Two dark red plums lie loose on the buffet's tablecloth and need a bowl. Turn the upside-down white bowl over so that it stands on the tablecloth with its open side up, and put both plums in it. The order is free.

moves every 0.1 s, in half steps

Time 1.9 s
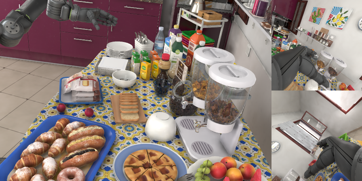C529 R394619419592484535535495406080t513490603i518589604m503590605r489590602l476588586e292679437 L480588526578535448441513421081t513510603i518411604m503411605r489410602l476412586e410573601

R497498500 L496498501
Lt500501500i500498500
Lt500507497i500492496m500495498r500498499
Lt500514493i500488493m500490494r500492496l499496497
Lt499517489i500483489m500483488r500486492l499491493
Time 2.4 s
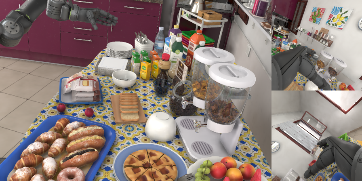C529 R394619419592484535535496406080t513490603i518589604m503590605r489590602l476588586e292679436 L480588526578535448441513421081t513520599i518404601m503403601r489405600l476411585e410573601

L498498501t499514489i500485489m500487491r500485490l498485486
Li500489491m500491493l499487488
Lt501503495m500494495r500494495
Lt501501498i500497496m500496497r500495496
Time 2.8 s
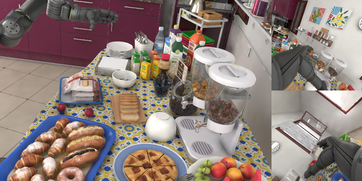C529 R394619419592484535535496406080t513490603i518589604m503590605r489590602l476588586e292679436 L480588526578535448441513421081t513531589i518391591m503390592r489391590l475398574e410573601

Lr500497497l499497496
L497502500498500501500l499497496
L500512494491504508500
L506532482476508521500e511510501
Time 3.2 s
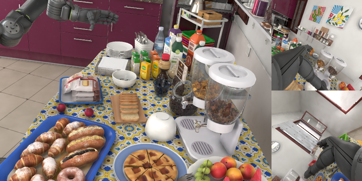C529 R394619419592484535535496406080t513490603i518589604m503590605r489590602l476588586e292679436 L480589525576536446440510421081t513531589i518390590m503389591r489389588l475396572e411574601

L510554468457512536500e517518501
L510576450436516554500e524524501
L505590432415518573500e533536501
L499592412392514589500e544546499
